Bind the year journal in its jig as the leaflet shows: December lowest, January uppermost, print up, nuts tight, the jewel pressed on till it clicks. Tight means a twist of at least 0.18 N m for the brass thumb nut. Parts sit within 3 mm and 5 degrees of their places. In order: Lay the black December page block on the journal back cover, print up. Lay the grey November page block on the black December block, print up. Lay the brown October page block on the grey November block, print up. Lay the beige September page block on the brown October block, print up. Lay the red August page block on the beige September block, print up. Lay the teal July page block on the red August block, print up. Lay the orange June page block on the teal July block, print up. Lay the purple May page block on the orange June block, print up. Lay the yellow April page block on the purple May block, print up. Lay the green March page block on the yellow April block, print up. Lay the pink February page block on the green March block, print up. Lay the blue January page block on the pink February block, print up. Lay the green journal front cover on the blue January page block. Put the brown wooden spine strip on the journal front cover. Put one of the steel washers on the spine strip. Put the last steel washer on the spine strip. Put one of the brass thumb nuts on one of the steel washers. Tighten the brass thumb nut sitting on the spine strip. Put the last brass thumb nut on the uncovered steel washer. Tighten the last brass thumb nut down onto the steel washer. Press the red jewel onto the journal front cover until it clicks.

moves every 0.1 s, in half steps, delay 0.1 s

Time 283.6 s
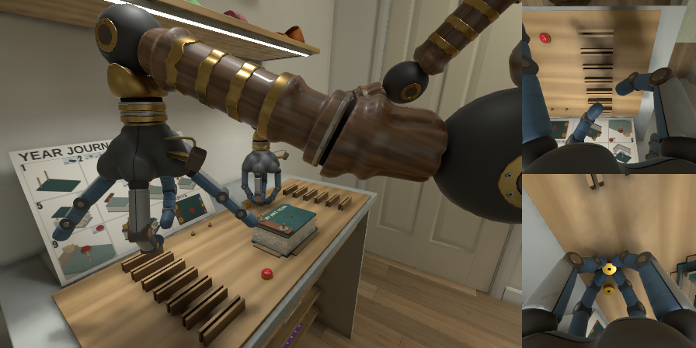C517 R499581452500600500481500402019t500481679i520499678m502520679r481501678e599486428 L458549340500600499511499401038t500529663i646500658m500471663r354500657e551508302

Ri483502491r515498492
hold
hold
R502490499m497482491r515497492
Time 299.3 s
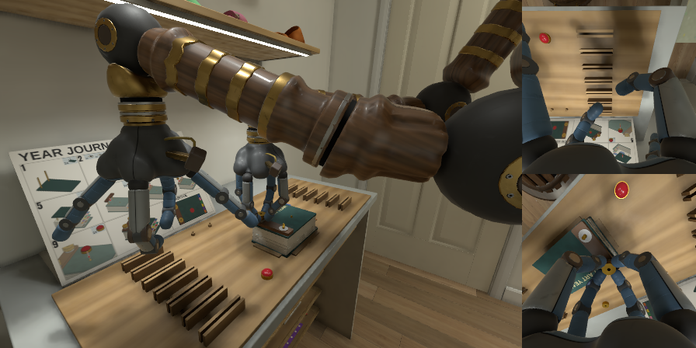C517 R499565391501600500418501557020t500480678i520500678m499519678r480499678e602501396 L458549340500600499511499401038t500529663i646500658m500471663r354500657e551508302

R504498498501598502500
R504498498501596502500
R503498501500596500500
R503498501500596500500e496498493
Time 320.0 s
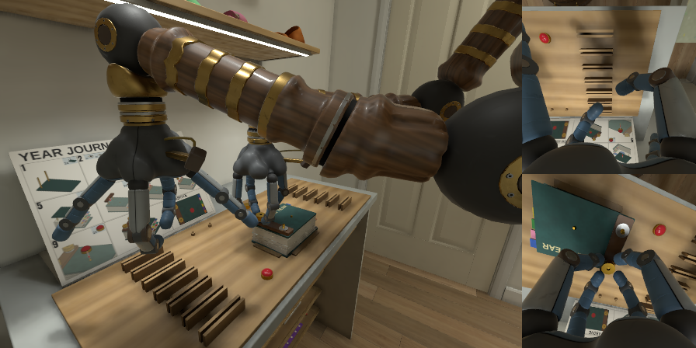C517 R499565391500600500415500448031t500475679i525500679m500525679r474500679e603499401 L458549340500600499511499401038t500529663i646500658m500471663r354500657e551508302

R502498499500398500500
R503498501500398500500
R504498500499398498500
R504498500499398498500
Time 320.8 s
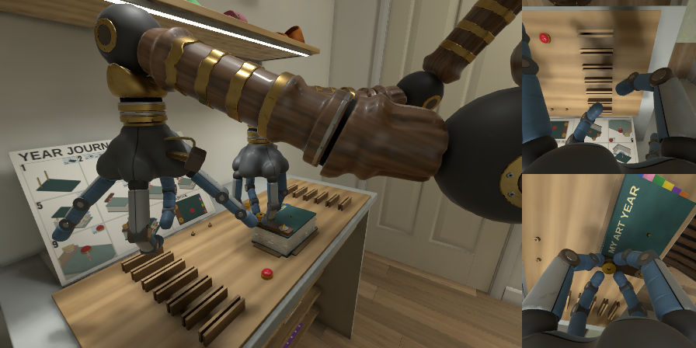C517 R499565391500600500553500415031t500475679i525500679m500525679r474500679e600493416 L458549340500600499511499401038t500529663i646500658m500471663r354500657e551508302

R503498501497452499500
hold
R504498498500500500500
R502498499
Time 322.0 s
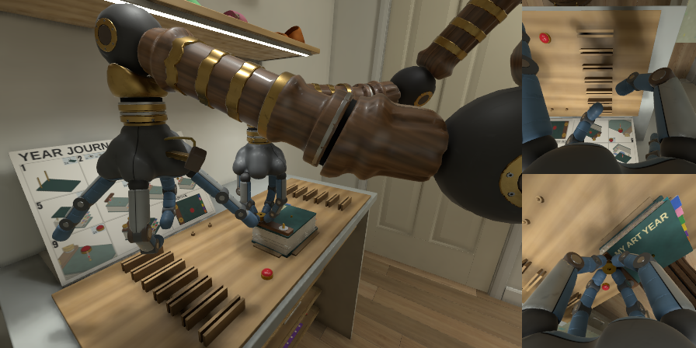C517 R499565391500600500582500443021t500480680i521500680m500521680r480500679e599490420 L458549340500600499511499401038t500529663i646500658m500471663r354500657e551508302

R504500500500506500500t500511495i485500492m500485493r512500493
R502500499500514500500
R502498499500528500500m500487493
R504498498500550500500i486500492m500486492r512500493
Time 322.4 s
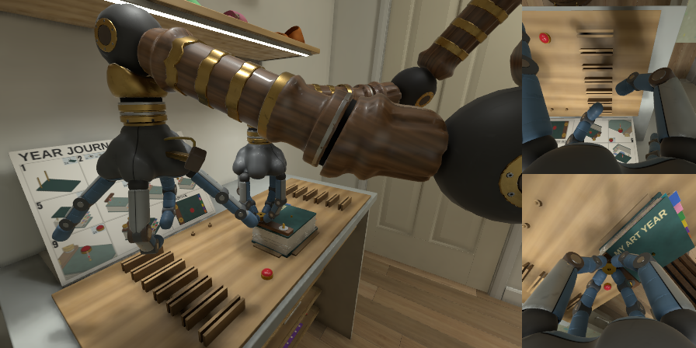C517 R499565391501600500578499437019t500481679i519500679m500519679r481500678e599491419 L458549340500600499511499401038t500529663i646500658m500471663r354500657e551508302

R502498499501580502500
R502498499503600501500t500511494i484501491m500484491r514500492e502516470
R502498499502606499500t500513493i481501490m499482490r516499491
R502498499500606500500
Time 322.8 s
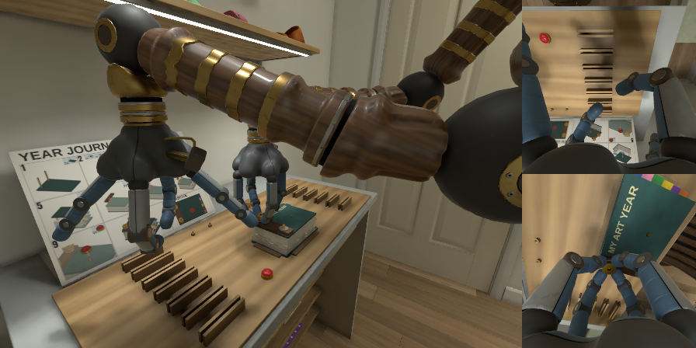C517 R499565391500600500533500406018t500481679i519499679m500519679r481500678e601494414 L458549340500600499511499401038t500529663i646500658m500471663r354500657e551508302

R502498499501604502500
R502498499501602502500
R502498499500602500500
R502498499500602500500
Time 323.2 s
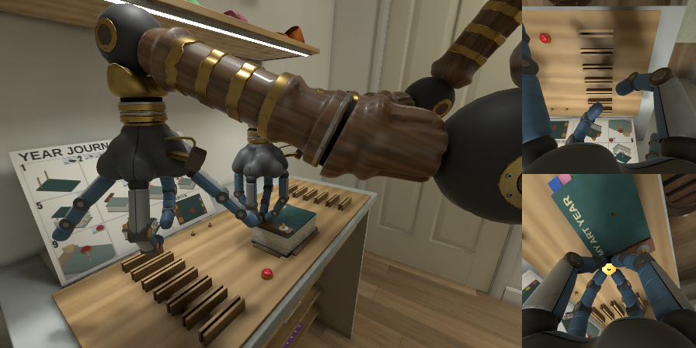C517 R499565391500600500456500410018t500481679i519500679m500519679r481500678e602498406 L458549340500600499511499401038t500529663i646500658m500471663r354500657e551508302

R502498499502602499500
R502498499502602499500
R502498499501602502500
R502498499501602502500e499502485
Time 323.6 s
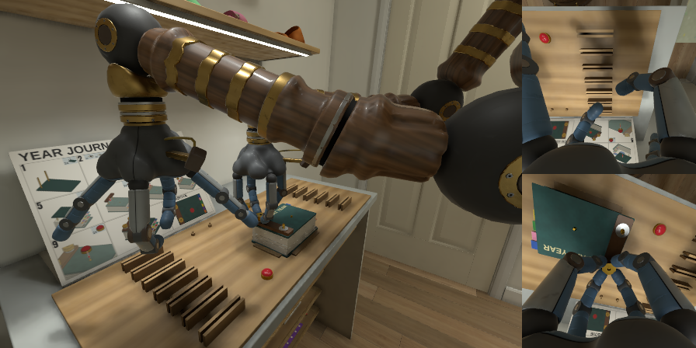C517 R499565391501600500405501468018t500481679i519499679m500519679r481500678e602500400 L458549340500600499511499401038t500529663i646500658m500471663r354500657e551508302

R502498499501586502500
R502498499500546500500
Rt500511494i483503491m498484491r514497492
Rt500513493i482503490m497482490r516497491
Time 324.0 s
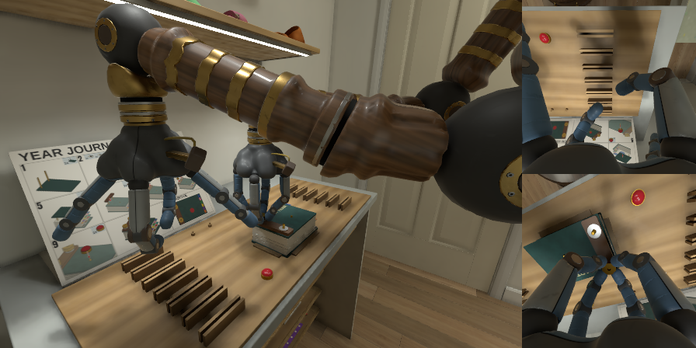C517 R499565391501600500403501525018t500481679i519499679m501519679r481501678e603500397 L458549340500600499511499401038t500529663i646500658m500471663r354500657e551508302

hold
R502498499501504502500r516497491
R502498499501518502500i482503490
R502498499500528500500
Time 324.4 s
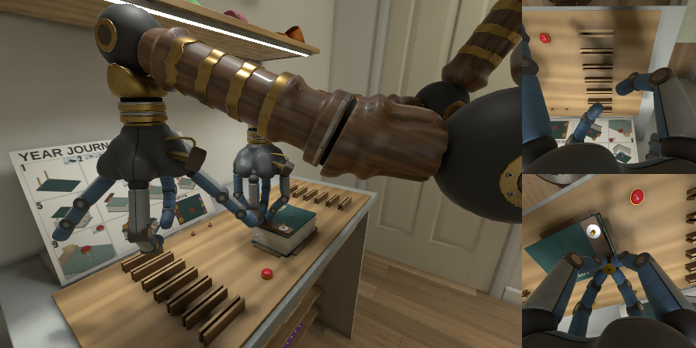C517 R499565391500600500404500527018t500481679i519499679m501519679r481501678e603500397 L458549340500600499511499401038t500529663i646500658m500471663r354500657e551508302

R502498499500532500500
R502498499500526500500
R502498499500514500500
hold
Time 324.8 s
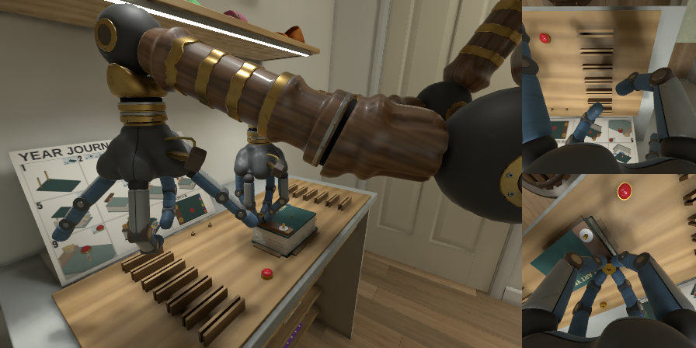C517 R499565391501600500412501547018t500481679i519499679m501519679r481501678e603501395 L458549340500600499511499401038t500529663i646500658m500471663r354500657e551508302

Ri482504490m497482490r516496491
hold
R502498499501506502500
R502498499501518502500
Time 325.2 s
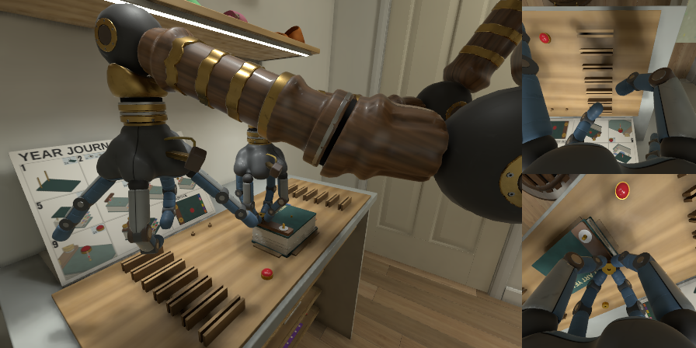C517 R499565391501600500413501549018t500481679i519499679m501519679r481501678e603501395 L458549340500600499511499401038t500529663i646500658m500471663r354500657e551508302

R502498499500528500500
R502498499500532500500
R502498499500528500500
hold
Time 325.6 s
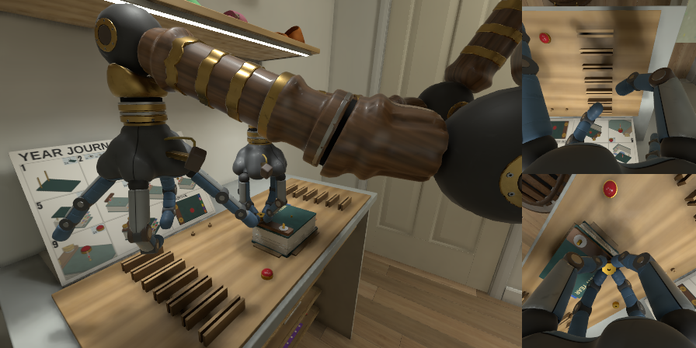C517 R499565391501600500424500565018t500481679i519499679m501519679r481500678e603501394 L458549340500600499511499401038t500529663i646500658m500471663r354500657e551508302

hold
Rt501511495i484504492m497485492r514496493
Rt500504498i493502497m499493497r506498497
Rt500499500i501500500m500501500r499500500
hold
R502498499t500498499i502500499m500501499r499500499
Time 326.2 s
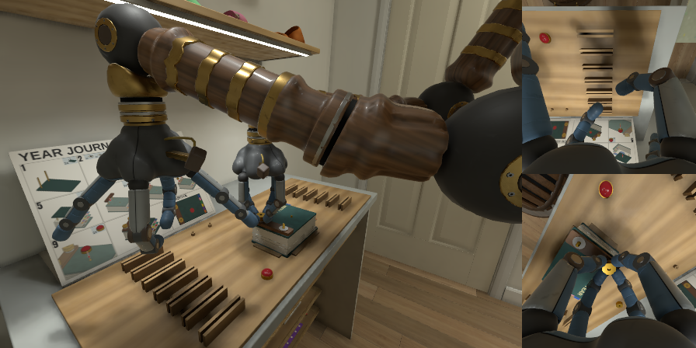C517 R499565391501600500426501568020t500481679i520499679m501520679r480501679e603501394 L458549340500600499511499401038t500529663i646500658m500471663r354500657e551508302

Rt500498499i502500499m500502499r499499499
Rt500496500i505500500m500504500r496499500
Rt500493500i508501500m500507500r492499500
Rm499506500r492499500
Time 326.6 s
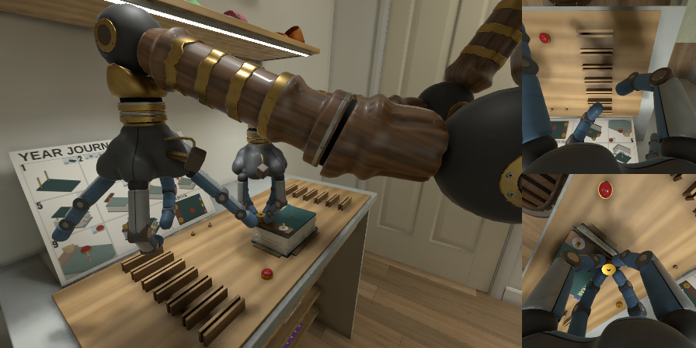C517 R499565391501600500426501568026t500477679i523499678m501523679r477501678e603501394 L458549340500600499511499401038t500529663i646500658m500471663r354500657e551508302

Rr496500500
hold
hold
R503496501
R503492501
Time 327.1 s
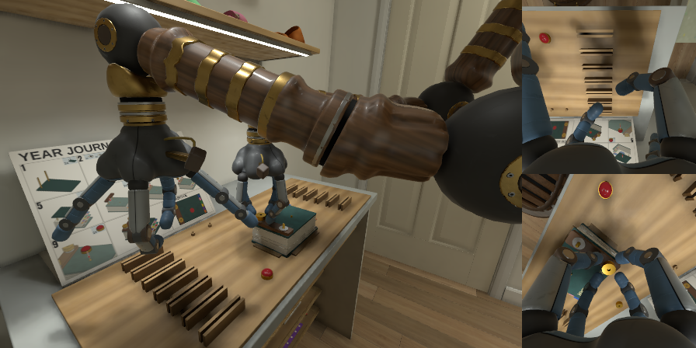C517 R499565391501600500426501568038t500471679i529500678m500529679r471500678e603501394 L458549340500600499511499401038t500529663i646500658m500471663r354500657e551508302

R503484501
R503466501
R503448501
R503460501
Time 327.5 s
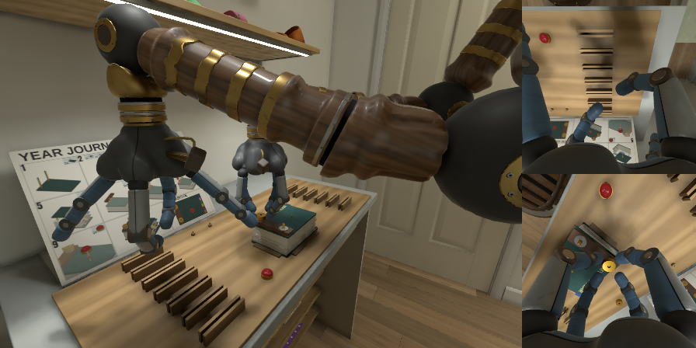C517 R499561391500600500426500568038t500471679i529500678m500529679r471500678e602501394 L458549340500600499511499401038t500529663i646500658m500471663r354500657e551508302

R502484499
hold
hold
R499498519500494500500
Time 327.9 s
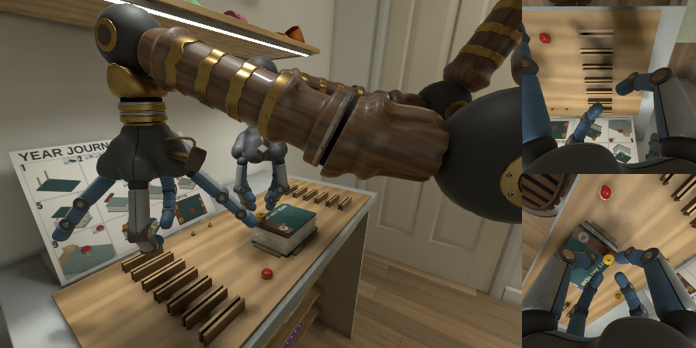C517 R498556391500600500426500568038t500471679i529500678m500529679r471500678e602500394 L458549340500600499511499401038t500529663i646500658m500471663r354500657e551508302

R492496540500484500500
R486496562500474500500
R482496577500466500500
R479494588500462500500
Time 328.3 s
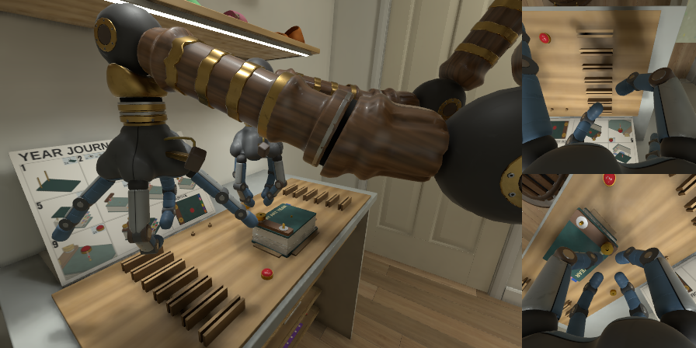C517 R496556399501600500419500559038t500471679i529500678m500529679r471500678e600499398 L458549340500600499511499401038t500529663i646500658m500471663r354500657e551508302

R478494591501460502500
R478496591499460503500
R478500591500460500500e471464556
R478504591500460500500
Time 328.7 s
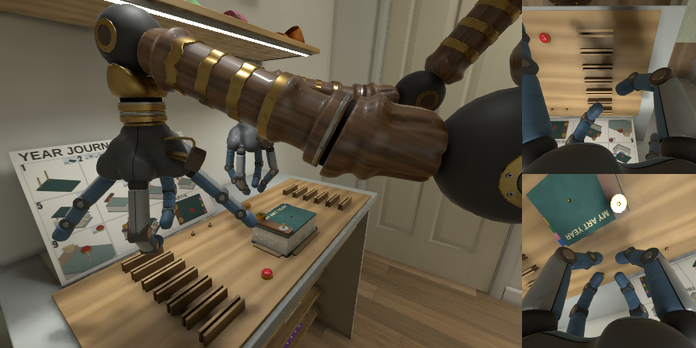C517 R491555419501600500405501532038t500471679i529500678m500529679r471500678e595493408 L458549340500600499511499401038t500529663i646500658m500471663r354500657e551508302

R478508591501460502500
R479512584501462502500
R483512575501468502500
R489510556501476502500
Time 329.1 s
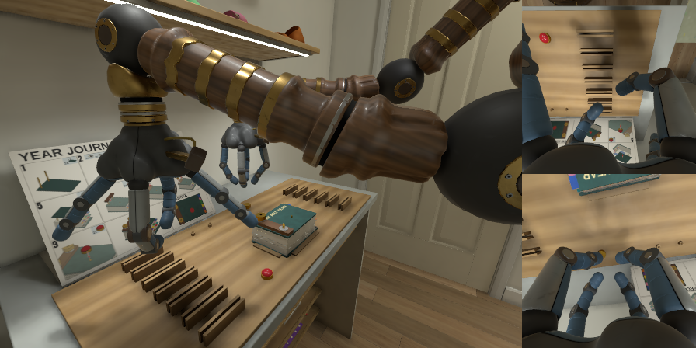C517 R486558438501600500400501502038t500471679i529500678m500529679r471500678e588485419 L458549340500600499511499401038t500529663i646500658m500471663r354500657e551508302

R493506533501484502500
R497500515501492502500
R500498504
R503498501
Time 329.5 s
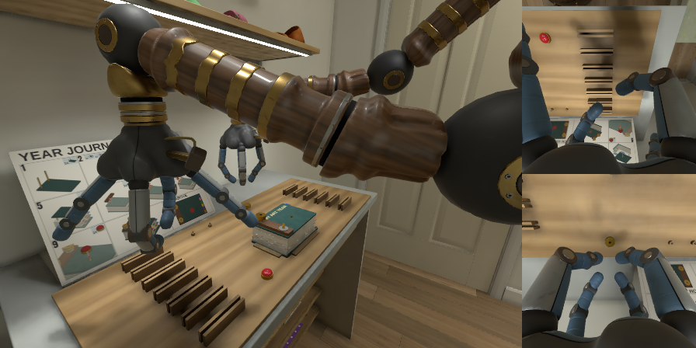C517 R483560447501600500401501489038t500471679i529500678m500529679r471500678e584480422 L458549340500600499511499401038t500529663i646500658m500471663r354500657e551508302

hold
hold
R508518494
R514538488
R518556483
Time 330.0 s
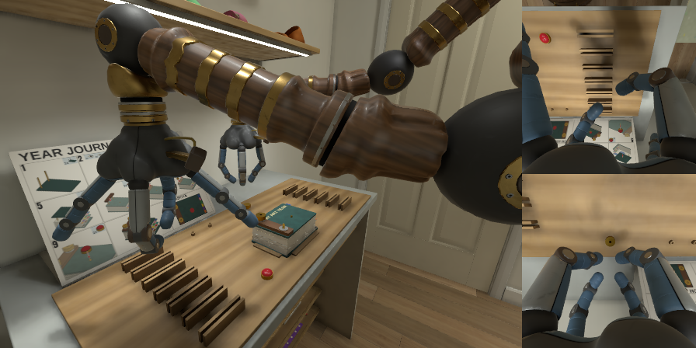C517 R484561447500600500401500489038t500471679i529500678m500529679r471500678e585480422 L458549340500600499511499401038t500529663i646500658m500471663r354500657e551508302

R520564482
R518560486
R510550493
R505536497
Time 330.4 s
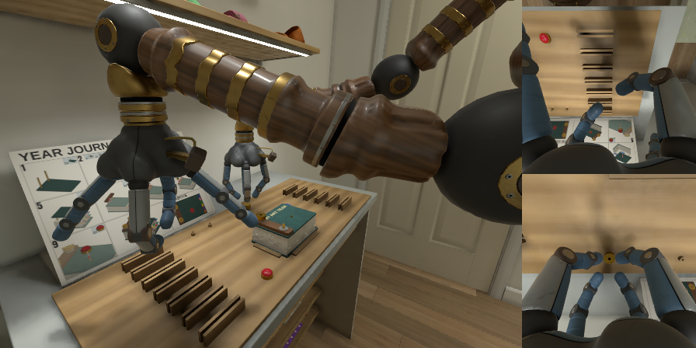C517 R487574444501600500401501489038t500471679i529500678m500529679r471500678e586484419 L458549340500600499511499401038t500529663i646500658m500471663r354500657e551508302

R504524498
R504514498
R502506499
hold
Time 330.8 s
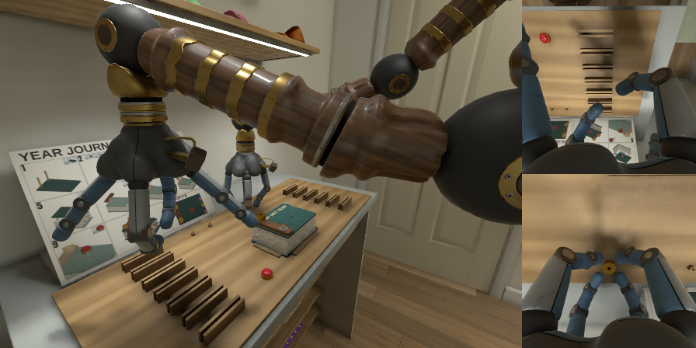C517 R487581443501600500401501489038t500471679i529500678m500529679r471500678e585483418 L458549340500600499511499401038t500529663i646500658m500471663r354500657e551508302

hold
hold
Rt500504500i496500500m500496500r504500500
hold
Rt500504500i496500500m500496500r504500500
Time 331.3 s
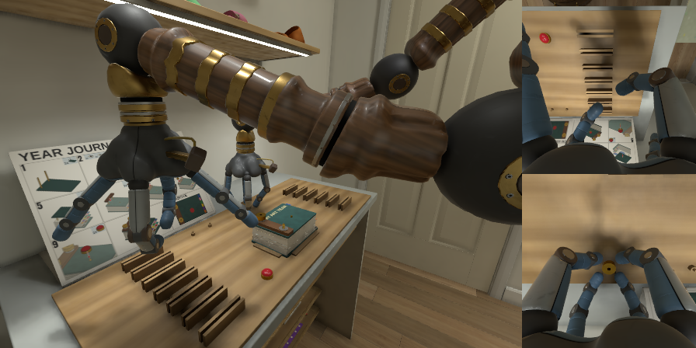C517 R487581443500600500401500489036t500472679i528500679m500528679r471500678e585483417 L458549340500600499511499401038t500529663i646500658m500471663r354500657e551508302

Rt500504500i496500500m500495500r504500500
Rt500504500i496500500r504500500
Rt500504500i495500500m500495500r504500500
Rt500504500i495500500m500495500r505500500
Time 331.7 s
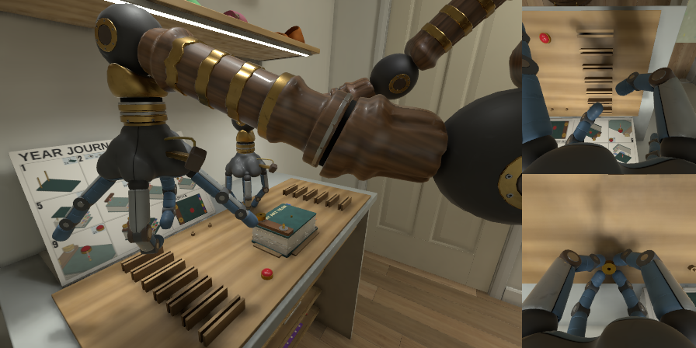C517 R487581443500600500401500489025t500478679i523500679m500523679r476500679e585483417 L458549340500600499511499401038t500529663i646500658m500471663r354500657e551508302

Rt500502500i495500500m500495500r505500500
Rt500501500i499500500m500498500r501500500
Rt500505497i493500496m500492495r506500496
Rt500510494i486500492m500486491r513500492
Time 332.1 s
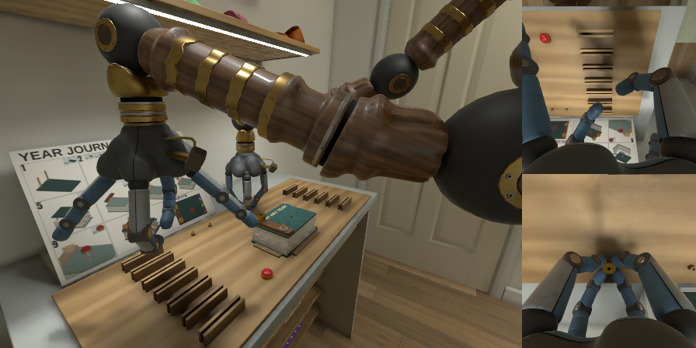C517 R487581443500600500401500489021t500479679i520500680m500520680r479500680e585483417 L458549340500600499511499401038t500529663i646500658m500471663r354500657e551508302

Rt500513493i482500490m500482489r517500490
Ri483500490
hold
Rt500511494
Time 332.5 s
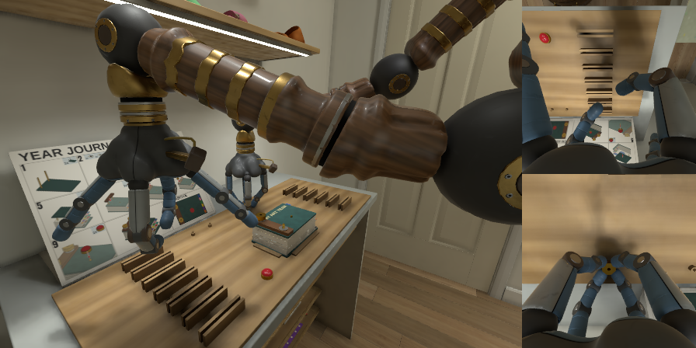C517 R487582443500600500401500489018t500481678i519500678m500519678r481501678e585483417 L458549340500600499511499401038t500529663i646500658m500471663r354500657e551508302

Ri484501491r516499492
hold
R502494499
R502486499
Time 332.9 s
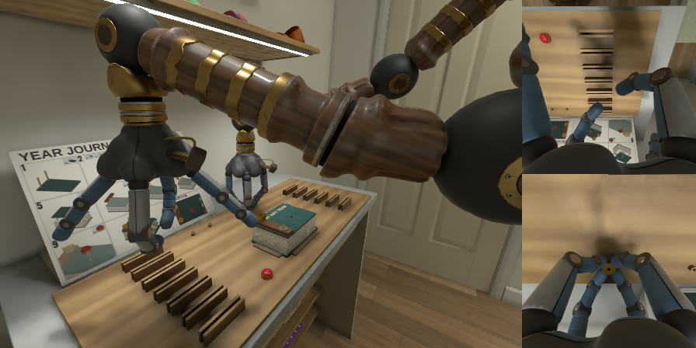C517 R487581443500600500401500489018t500481678i519500678m500519678r481500678e585483417 L458549340500600499511499401038t500529663i646500658m500471663r354500657e551508302

R504480500
R504474500
R504466498
R502456499
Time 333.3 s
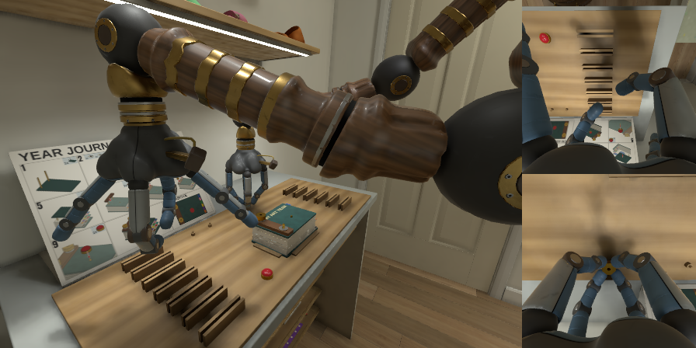C517 R487578443500600500401500489018t500481678i519500678m500519678r481500678e586484418 L458549340500600499511499401038t500529663i646500658m500471663r354500657e551508302

R503442496500494500500
R504422491500488500500
R512424476500474500500e516502512
R520444457500454500500e521508509
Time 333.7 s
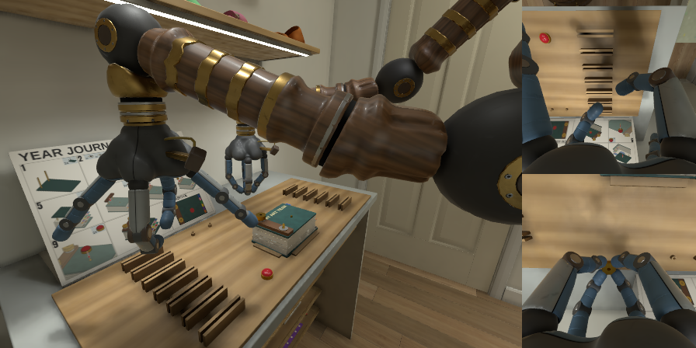C517 R487565442500600500401500485018t500481678i519500678m500519678r481500678e590486419 L458549340501600499511499401038t500529663i646500658m500471663r354500657e551508302

R524468444499442498500
R524486439499438498500
R523496442499436498500
R523500442499436498500
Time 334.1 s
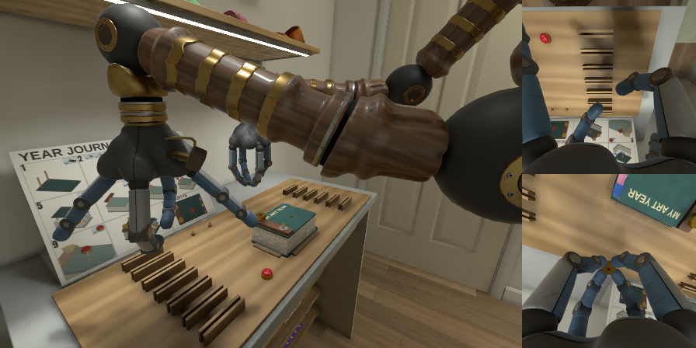C517 R492557432499600501415500448018t500481678i519500678m500519678r481500678e596490419 L458549340500600499511499401038t500529663i646500658m500471663r354500657e551508302

R525500441499436498500
R525500441499438498500
R526498443499438498500
R526500443499438498500
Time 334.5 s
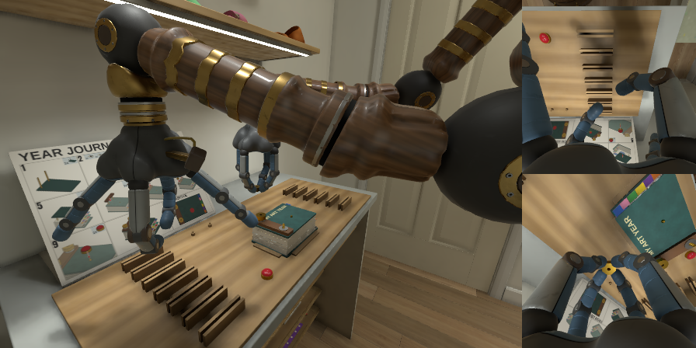C517 R497557419500600500449500414018t500481678i519500678m500519678r481500678e601493417 L458549340501600499511499401038t500529663i646500658m500471663r354500657e551508302

R523500442500438500500
R523500442500438500500
R525500441499438498500m499484491r516499491e510502506
R526502443499438498500
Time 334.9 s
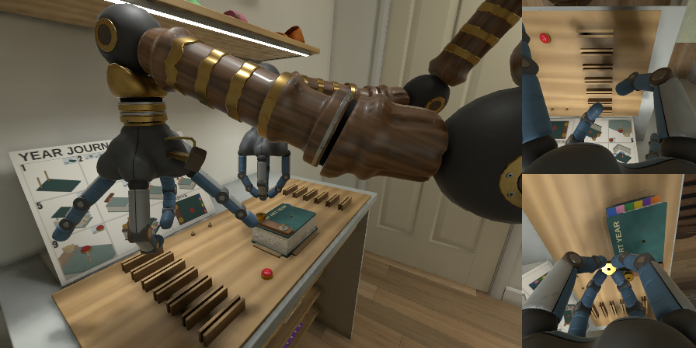C517 R502557406500600501495501400018t500481678i519500678m500519678r481500678e606496416 L458549340500600499511499401038t500529663i646500658m500471663r354500657e551508302

R524502444499438498500
R526502443497438499500
R524502444497438499500
R524504444500438500500
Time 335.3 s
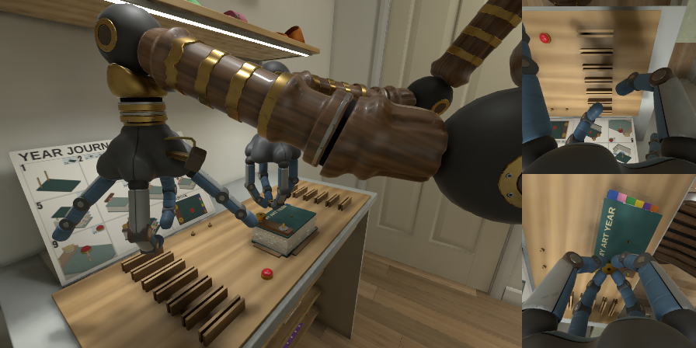C517 R507558394500600500542500409018t500481678i519500678m500519678r481500678e608496416 L458549340500600499511499401038t500529663i646500658m500471663r354500657e551508302

R523504445500440500500
R523504449499444498500
R519502458499456498500
R514502472498470501500
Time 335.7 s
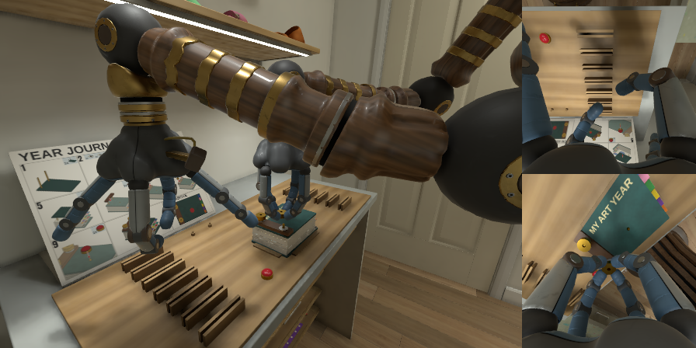C517 R511559382500600501578500437018t500481678i519500678m500519678r481500678e609496417 L458549340500600499511499401038t500529663i646500658m500471663r354500657e551508302

R509500484498482501500
R505498493498492501500
hold
R502500499499500498500
